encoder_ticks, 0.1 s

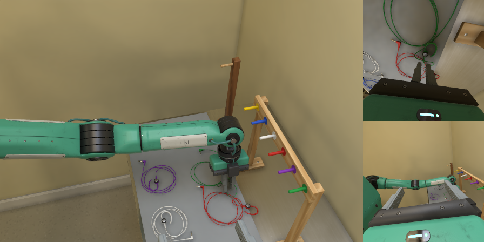R joints 53 32 -19 101 -62 74 -29, 582 -124 493, -1 99 -10, 99 0 -12, 110. L joints 60 11 -31 36 -133 89 98, 792 218 40, 0 -26 -97, 100 -1 0, 12. Torso joints 782. Camera 491 -336 977, 18 67 -72, 97 -25 1
2655,2416,1833,3198,1337,2884,1713,110,2729,2172,1697,2461,529,3056,3157,12,782

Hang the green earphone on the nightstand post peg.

2655,2416,1833,3198,1337,2884,1713,110,2729,2171,1698,2450,531,3048,3153,12,782
